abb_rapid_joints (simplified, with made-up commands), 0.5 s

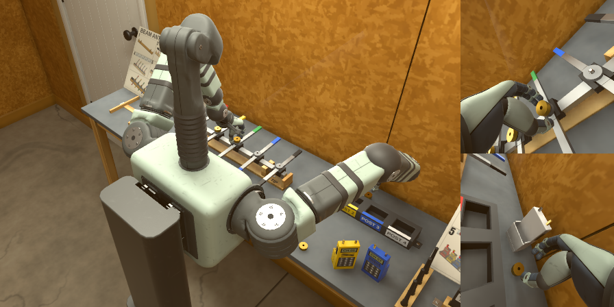R joints 105 17 8 59 -24 -25 -40, 645 -197 65, -6 8 -99, 76 65 1, 35, tips 12 15 104, 20 63 105, 6 63 105, -9 34 55. L joints 135 15 -3 120 5 23 -6, 496 283 90, -1 1 -100, -99 -16 1, 36, tips 12 -15 104, 20 -63 106, 5 -64 105, -9 -34 55. Torso joints 782. Base. Camera -374 -527 1031, 55 53 -65, 69 -73 -2
T_ROB_R: MoveAbsJ [105.2,16.7,8.0,59.5,-24.0,-25.3,-40.4], v10, fine, tool0;
T_ROB_R: g_MoveTo 35.2;
T_ROB_R: Set_thumb [12.3,15.4,104.0];
T_ROB_R: Set_index [19.8,63.4,105.1];
T_ROB_R: Set_middle [5.7,63.1,104.6];
T_ROB_R: Set_ring [-8.5,34.0,55.5];
T_ROB_L: MoveAbsJ [134.8,14.5,-3.3,119.7,4.7,22.8,-6.0], v10, fine, tool0;
T_ROB_L: g_MoveTo 35.9;
T_ROB_L: Set_thumb [12.2,-15.2,104.4];
T_ROB_L: Set_index [19.9,-63.4,105.6];
T_ROB_L: Set_middle [4.9,-64.2,105.4];
T_ROB_L: Set_ring [-8.7,-33.9,55.5];
Set_torso [782.2];
Set_base [0.0,0.0,0.0];

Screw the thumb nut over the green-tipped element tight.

T_ROB_R: g_MoveTo 35.0;
T_ROB_R: Set_thumb [12.4,15.3,104.0];
T_ROB_R: Set_index [19.8,63.5,105.1];
T_ROB_R: Set_middle [5.7,63.5,104.6];
T_ROB_R: Set_ring [-8.6,34.0,55.6];
T_ROB_L: MoveAbsJ [127.3,-1.5,10.9,108.1,43.3,-4.4,62.9], v150, fine, tool0;
T_ROB_L: g_MoveTo 36.4;
T_ROB_L: Set_thumb [12.4,-14.5,104.8];
T_ROB_L: Set_index [19.8,-62.8,105.6];
T_ROB_L: Set_middle [4.9,-64.0,105.4];
T_ROB_L: Set_ring [-8.7,-34.0,54.9];
Set_base [0.0,-0.1,0.0];
